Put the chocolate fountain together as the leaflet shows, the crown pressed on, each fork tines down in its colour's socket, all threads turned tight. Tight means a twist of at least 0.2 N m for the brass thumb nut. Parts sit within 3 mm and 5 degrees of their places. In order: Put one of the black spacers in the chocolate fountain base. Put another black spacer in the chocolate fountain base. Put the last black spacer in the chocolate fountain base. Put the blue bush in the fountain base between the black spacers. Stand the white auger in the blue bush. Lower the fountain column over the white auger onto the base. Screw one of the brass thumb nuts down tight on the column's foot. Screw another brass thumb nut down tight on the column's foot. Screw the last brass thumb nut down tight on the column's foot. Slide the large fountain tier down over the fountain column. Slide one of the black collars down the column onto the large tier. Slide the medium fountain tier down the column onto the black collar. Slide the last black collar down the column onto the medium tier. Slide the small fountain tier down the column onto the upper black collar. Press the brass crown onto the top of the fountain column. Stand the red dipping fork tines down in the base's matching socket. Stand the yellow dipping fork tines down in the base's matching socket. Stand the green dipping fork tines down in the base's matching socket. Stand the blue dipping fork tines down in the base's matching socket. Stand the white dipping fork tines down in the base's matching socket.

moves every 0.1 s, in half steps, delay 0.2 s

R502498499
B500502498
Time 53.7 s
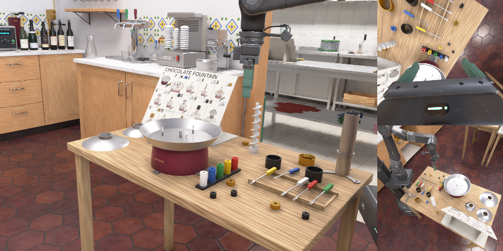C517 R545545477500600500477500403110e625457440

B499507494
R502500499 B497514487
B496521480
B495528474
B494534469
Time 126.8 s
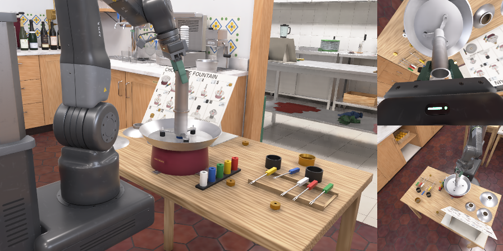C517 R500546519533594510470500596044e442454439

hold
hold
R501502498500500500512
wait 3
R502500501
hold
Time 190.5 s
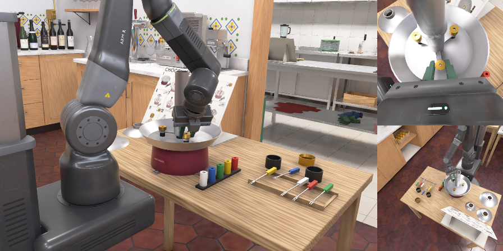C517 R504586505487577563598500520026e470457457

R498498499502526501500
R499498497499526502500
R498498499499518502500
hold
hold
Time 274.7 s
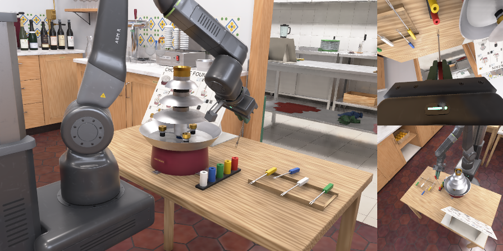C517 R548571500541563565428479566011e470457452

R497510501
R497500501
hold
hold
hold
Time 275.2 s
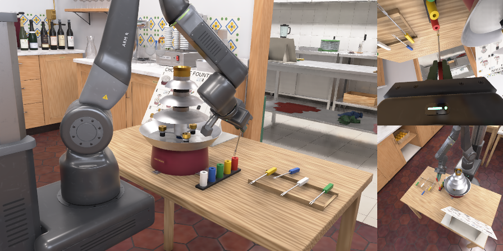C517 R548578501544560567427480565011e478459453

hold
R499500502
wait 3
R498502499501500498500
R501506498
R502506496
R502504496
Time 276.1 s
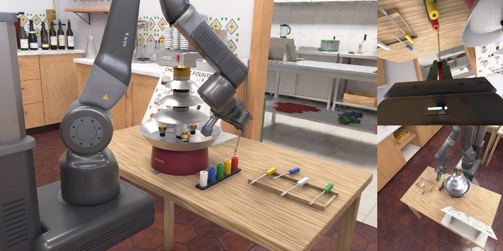C517 R548578501544560567427480565011e479460453

R502502496
R501502498497500496500
R493502505493500492500
R488502509491502488500
R489500508493500492500
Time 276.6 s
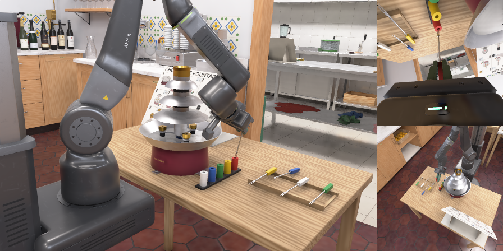C517 R548580501544559567427481565011e481460453

hold
hold
hold
R494514506496500495500
R491530509491502491500
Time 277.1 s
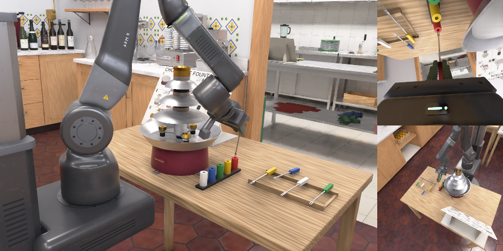C517 R547580502547560565426488566011e479460453

R492530507493500492500
R495524502
R498520499
R498518499502500501500
R498510499
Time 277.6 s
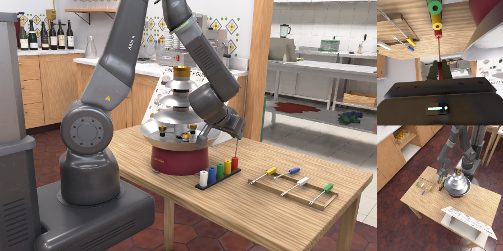C517 R546586503550560562426494566011e485462455

hold
hold
R499500502500500500517
hold
hold
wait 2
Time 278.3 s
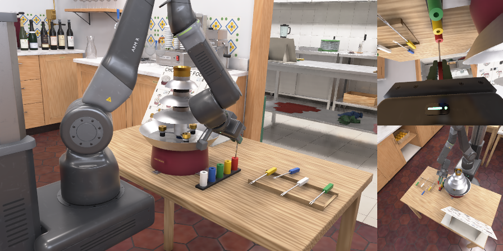C517 R546588503550560562426493566011e489464455

hold
R496494498
R487474486
R478456470496500503500
R477466454489500512500
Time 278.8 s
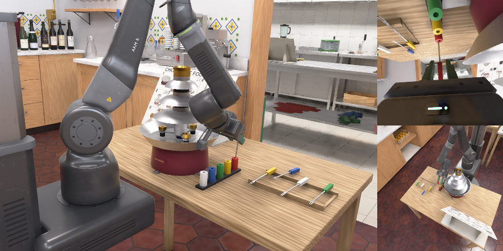C517 R546588503550560562425493566028e488463455

R484490446481500519500
R494510444474502522500
R500520445472502523500
R504524450472500523500
R506526455472500526500
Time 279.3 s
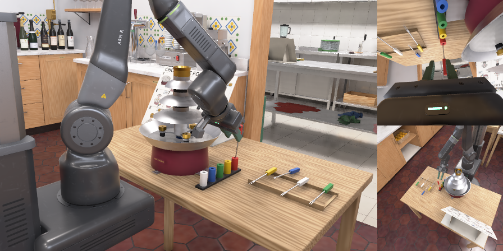C517 R541583491542573554426492567028e472457453

R511526463471500525500
R516526466470498522500
R520526472472498523500
R524524477472498523500
R529522484470496522500
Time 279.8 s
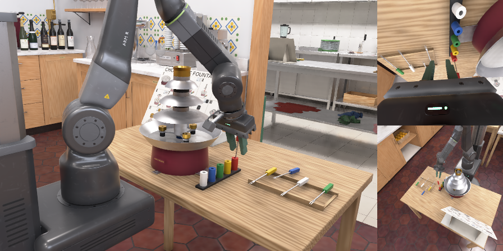C517 R544590480523592533427494568028e477459457

R531522494471496521500
R532520504473496522500
R533518511473498522500
R534516521471498521500
R535514528471498521500
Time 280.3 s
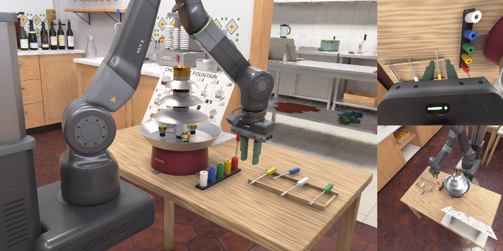C517 R552596477501600507426496567028e492467465

R536510538472498523500
R536510542472500523500
R537510545473500522500
R537510545474500522500
R535508544474498522500
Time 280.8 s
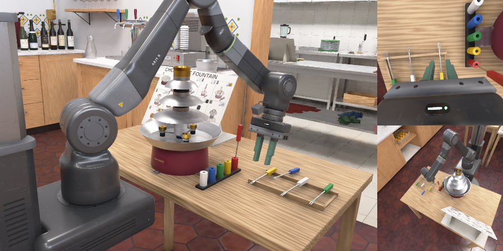C517 R562600485480596480426499567028e508481479

R536508542473498522500
R530506537476500519500
R523504528483500516500
R510500515
R501500503497500501500
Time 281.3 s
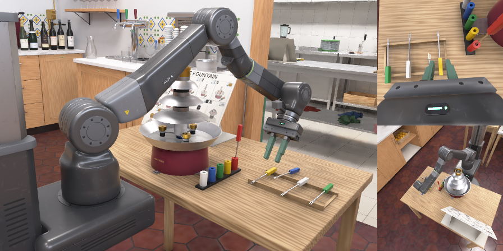C517 R573602497462582458426500567028e522504494

hold
hold
R498520499
R499540497
R499542497
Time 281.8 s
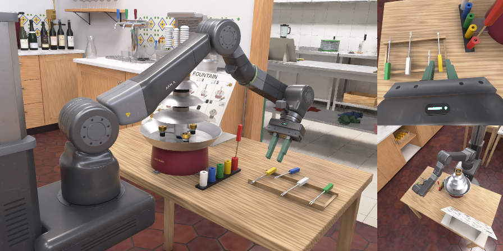C517 R574603499459579454426500567028e524509496

R498532499
R496518498
hold
hold
R499498502500500500472
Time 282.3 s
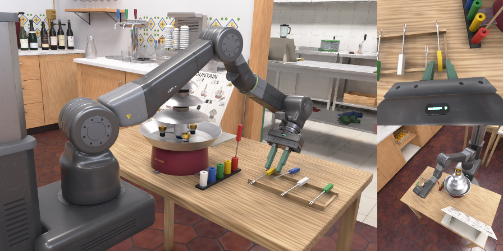C517 R574612498459579454426500567028e526514498

hold
hold
R496498498
hold
hold
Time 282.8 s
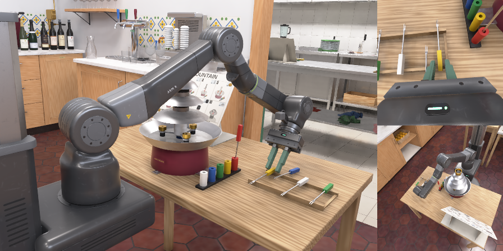C517 R574612499459579454426500567013e526515498

hold
hold
R496468500504500497500
R494438499510502494500
R490418497520504488500
R488416496526506485500
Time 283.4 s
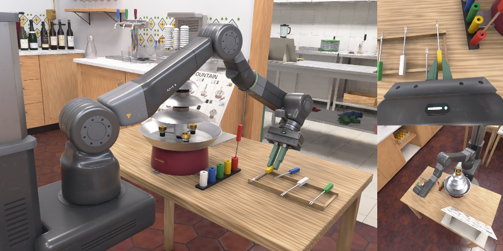C517 R574607498460580456426500567010e525512497

R487412495528508481500
R484412496528508481500
R482416495531506480500
R479424493531506480500
R473430492528506481500
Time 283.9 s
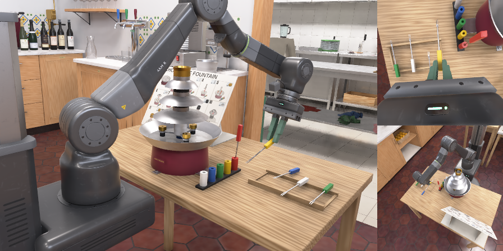C517 R571585497472594480429494571010e512487485

R469436490528506481500
R465446486531504480500
R458452484531504480500
R455456483529504479500
R453460482529502479500
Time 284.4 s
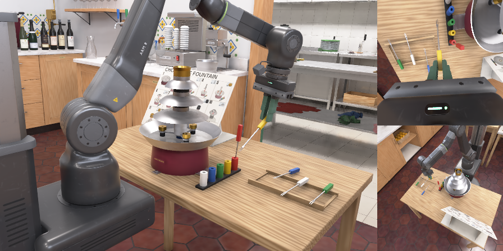C517 R563568494490599509431487571010e492468469

R453462482529502479500
R455464483529502479500
R457472486527502478500
R461482493527502478500
R469494499527502478500
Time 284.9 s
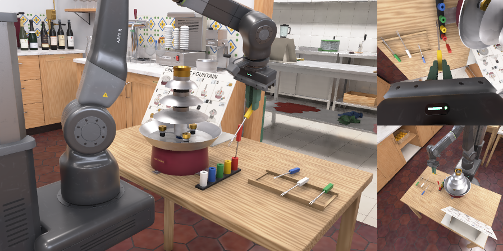C517 R551558490510593536430481568010e468457455

R476506503528504477500
R482518508528506477500
R485528515527506478500
R489534517526504478500
R491536516524506477500
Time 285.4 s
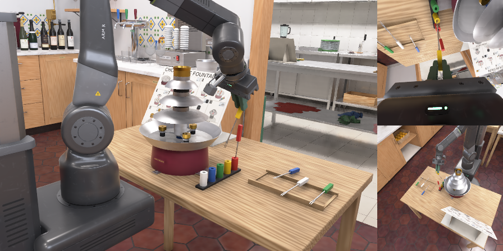C517 R544559490531576558428479566010e455454448

R496542512517504482500
R496544507510502490500
R498528504505500496500
R499508502
hold
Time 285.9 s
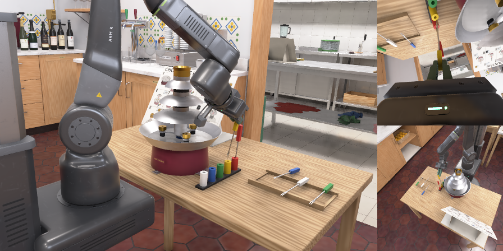C517 R542570493543560567427479566010e464456448

hold
R500504500
R501506498
R501506498
R502504496
R502502496
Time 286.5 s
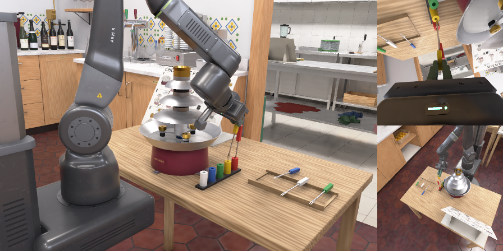C517 R543571493543560567427480565010e467456449

R501502498497500496500
R492502507493500492500
R483502514488500489500
R485500510491500491500
hold
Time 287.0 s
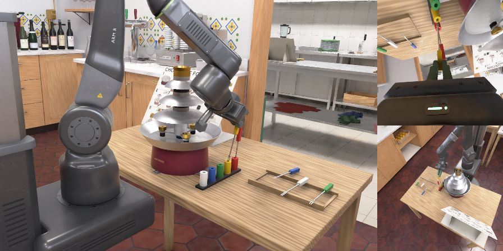C517 R543572493545560566426483565011e467456449

hold
R500500500
R499502502
R493514508496500495500
R487526511493500492500
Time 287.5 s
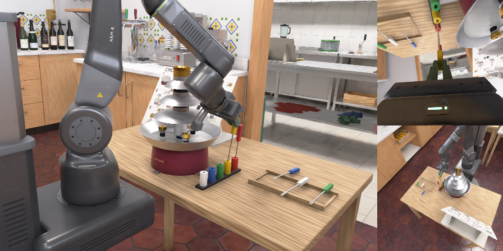C517 R541572494547561564426488566010e465456449

R489530508494500494500
R496524503
R500522500
R498520499502500501500
hold
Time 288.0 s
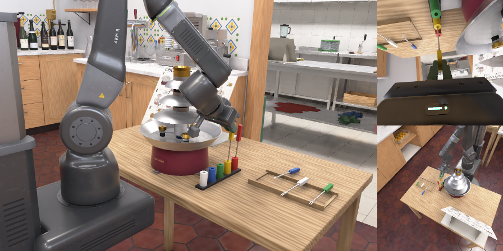C517 R540578496550561561426494567010e470457450

R497502501
R499500502
hold
hold
hold
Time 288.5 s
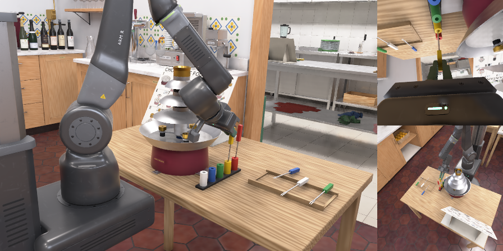C517 R540581496550561562426493567010e474458451

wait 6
R500500500500500500518
hold
hold
hold
hold
hold
R497498501
R491482491
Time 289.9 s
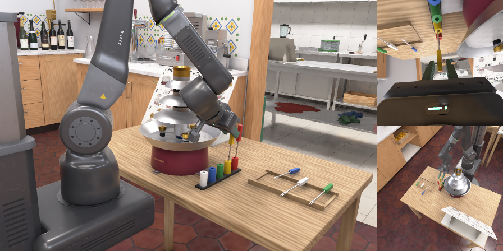C517 R540581496549561562426493566028e474458451

R483460477
R486460463492498507500
R504478450482498517497
R523494444476498523500
R530504444473498524500
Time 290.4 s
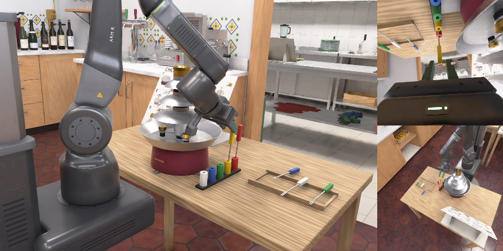C517 R537575491548563561425493566028e463455449

R536512446472498523500
R542516452470498522500
R550520461469500524500
R559524470470500522500
R569528481472500523500
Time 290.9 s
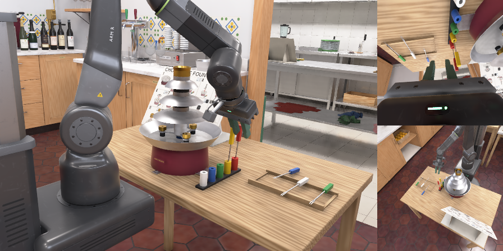C517 R546576477530585544425492566025e466456450

R577530487472502523500
R583532490472502523500
R585532494471500521500
R583532497471500521500
R580532500473500522500
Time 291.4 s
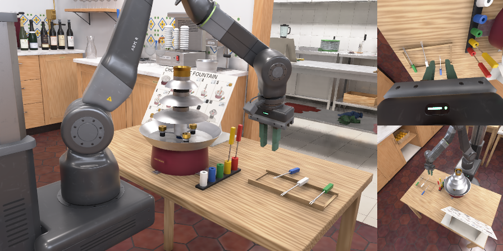C517 R565583471509598519427494568025e490464457

R576532498473500522500
R573532499473498522500
R572532502473498522500
R568532505473496522500
R565530506473496522500
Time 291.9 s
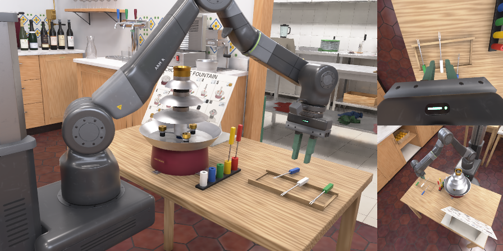C517 R588592471488599492428497569025e517485468

R563530505471496521500
R556528505474494518500
R545522506481494515500
R529512502488498509500
R510504499494500503500
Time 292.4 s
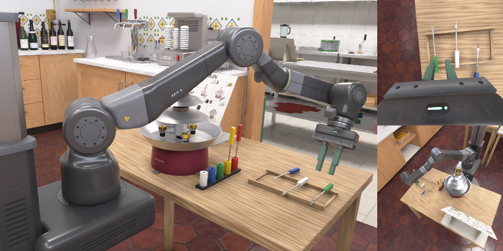C517 R606601472469589467425499567025e537518478

hold
hold
hold
hold
hold
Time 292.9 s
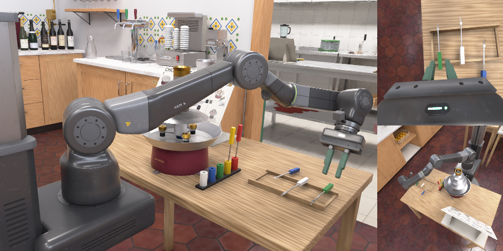C517 R609603472466586461425500566025e541529480

R497496501
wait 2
R496500498
R497518496
R496536495500502500500
R497542496
R496532498
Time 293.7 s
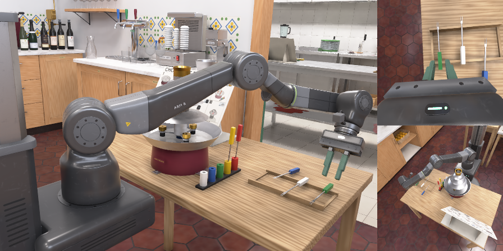C517 R609606472466586461425500566025e542530480

R498516499501500498500
R497504501
hold
R497498501500500500475
hold
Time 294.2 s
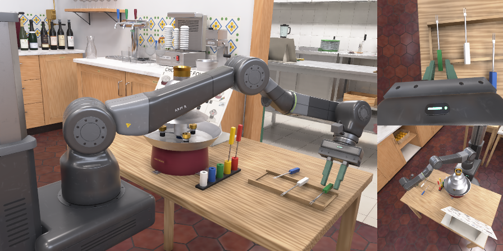C517 R609612472466586462425500567025e543533480

hold
hold
hold
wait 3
R495468502504502497500
R490436501510504494500
